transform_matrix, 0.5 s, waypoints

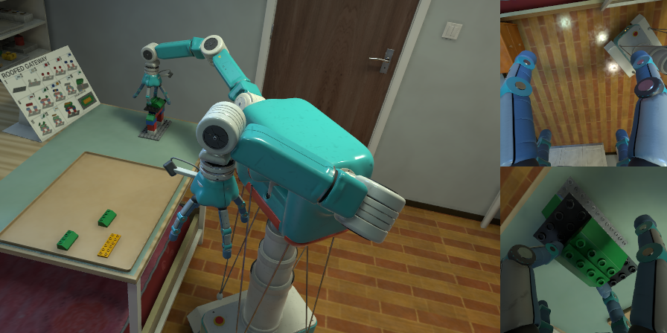R 246 -784 910, -1 0 -100, 58 81 -1, 57, tips 0 -39 123, 76 0 122, 0 31 122, -81 0 120. L 451 314 1179, 0 0 -100, 1 -100 0, 126, tips 0 73 123, 73 0 123, 0 -73 123, -73 0 123. Base. Camera 709 817 1702, -45 -70 -55, -88 46 14
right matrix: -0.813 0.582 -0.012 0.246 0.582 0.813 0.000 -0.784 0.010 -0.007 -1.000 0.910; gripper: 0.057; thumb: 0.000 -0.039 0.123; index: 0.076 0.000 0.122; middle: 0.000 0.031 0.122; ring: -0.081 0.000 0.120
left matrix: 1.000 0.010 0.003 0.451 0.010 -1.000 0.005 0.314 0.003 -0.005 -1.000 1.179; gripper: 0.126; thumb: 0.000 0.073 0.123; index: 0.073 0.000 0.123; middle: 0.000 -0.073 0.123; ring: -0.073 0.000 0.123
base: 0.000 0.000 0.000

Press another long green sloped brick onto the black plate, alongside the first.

right matrix: -0.805 0.594 -0.011 0.245 0.594 0.805 0.001 -0.784 0.009 -0.006 -1.000 0.891; gripper: 0.042; thumb: 0.000 -0.008 0.111; middle: 0.000 -0.010 0.098; ring: -0.085 0.000 0.117
left matrix: 1.000 -0.001 -0.002 0.451 -0.001 -1.000 0.001 0.314 -0.002 -0.001 -1.000 1.180
